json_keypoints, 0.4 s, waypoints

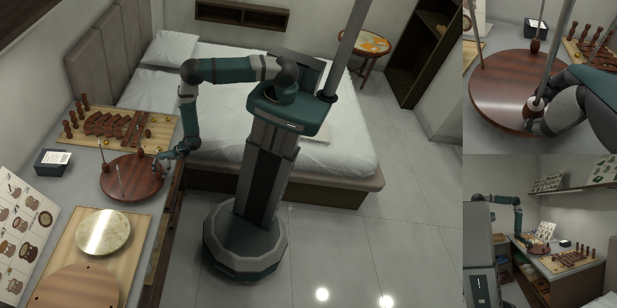R 351 -391 863, 47 1 -88, 1 -100 0, 28, tips 15 23 124, 24 65 126, 6 67 125. Base. Camera 1148 271 2048, -66 -26 -71, -46 88 11
{"arm": {"points": [295.0, -392.1, 968.5, 351.0, -367.1, 862.6, 351.6, -415.0, 862.5], "thumb": [14.7, 23.1, 124.5], "index": [24.2, 65.4, 126.0], "middle": [5.6, 66.6, 125.1]}, "base": [0.0, 0.0, 0.000]}

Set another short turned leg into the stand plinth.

{"arm": {"points": [294.0, -392.4, 959.5, 350.1, -366.6, 853.6, 350.7, -416.3, 853.5], "thumb": [14.9, 20.9, 124.5], "index": [24.3, 67.6, 126.0], "middle": [5.6, 68.6, 125.1]}}
